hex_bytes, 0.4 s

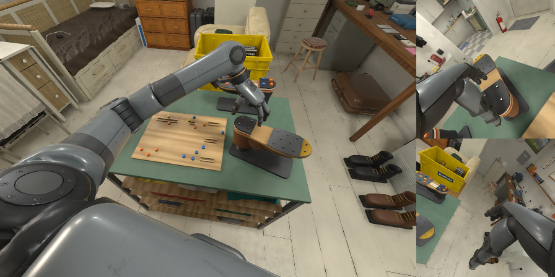R 477 83 229, 0 100 0, 36 0 93, 96, tips 17 -13 122, 29 106 123, 6 107 125, -18 107 121. L 145 423 427, 1 100 1, -88 0 47, 89, tips 17 6 124, 28 -99 125, 6 -100 124, -13 -40 66. Base. Head 21 53. Camera 1365, 0 79 61, 100 0 0

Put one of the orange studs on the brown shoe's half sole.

8008008008008008000008008008008008008008008008008008008007FC8067D280080080010C800800800800800800800800800800800800800800800800800
